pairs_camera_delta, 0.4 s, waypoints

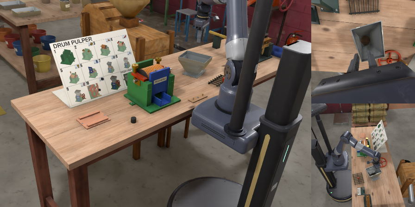R 249 -359 1765, -6 86 50, -45 43 -79, 26. Base. Camera 775, 6 -86 -51

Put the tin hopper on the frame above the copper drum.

position x=+10 y=+20 z=+38 rotation rx=+0.4 ry=+1.3 rz=+0.7 | base forward=+0 left=+0 turn_left=+0.0
